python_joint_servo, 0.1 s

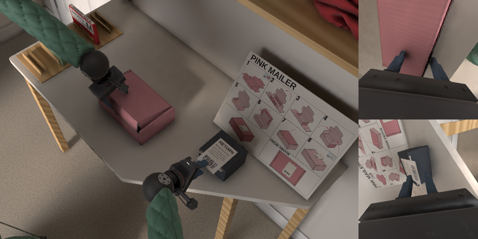R joints 114 66 -122 129 -149 55 -5, 765 -315 87, 84 4 -53, -53 -3 -85, 30. L joints 125 32 -122 116 98 -64 -10, 716 69 113, 24 1 -97, -97 -4 -24, 65. Torso joints 449. Base. Camera 347 -704 1185, 36 43 -82, 76 -65 0
right.servo_j([1.989, 1.150, -2.132, 2.246, -2.606, 0.959, -0.094])
right.gripper.move(0.030)
left.servo_j([2.179, 0.556, -2.132, 2.019, 1.702, -1.125, -0.182])
left.gripper.move(0.065)
torso.move(0.449)
base.move(0.000, 0.000, 0.000)

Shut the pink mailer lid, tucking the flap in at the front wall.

right.servo_j([1.977, 1.126, -2.130, 2.206, -2.608, 0.937, -0.090])
left.servo_j([2.143, 0.550, -2.113, 1.958, 1.850, -1.177, -0.286])
